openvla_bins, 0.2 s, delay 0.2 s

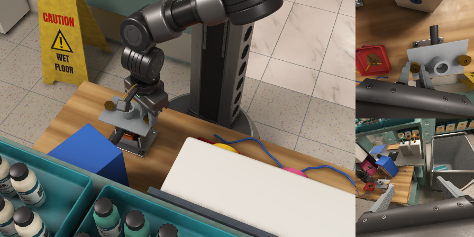R -448 -440 1035, -10 99 -3, -99 -10 10, 110. L -75 -1 1081, 1 62 79, -69 -57 45, 23. Camera 972, -1 -61 -79

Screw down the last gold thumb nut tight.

128 128 128 128 128 128 255 128 128 128 129 179 192 28
